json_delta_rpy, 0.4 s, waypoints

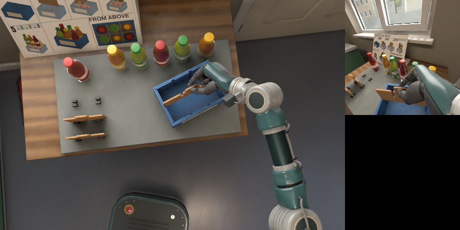R 642 -88 208, -31 59 -75, 88 48 2, 0, tips 15 37 124, 17 53 126, 6 44 66, -10 41 59, -21 40 54. Base. Camera 451 -65 1155, 10 2 -99, 16 -99 0

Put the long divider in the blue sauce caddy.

{"arm": {"position": {"x": -2.5, "y": 3.3, "z": -11.7}, "thumb": {"thumb_x": -0.1, "thumb_y": 4.6, "thumb_z": -1.0}, "index": {"index_x": 0.6, "index_y": -5.5, "index_z": -2.5}, "middle": {"middle_x": 0.0, "middle_y": 0.0, "middle_z": -0.1}, "ring": {"ring_x": -0.2, "ring_y": 0.3, "ring_z": -0.3}, "little": {"little_x": 0.5, "little_y": -0.1, "little_z": -0.1}}, "base": {"forward": 0.0, "left": -0.1, "turn_left": 0.0}}
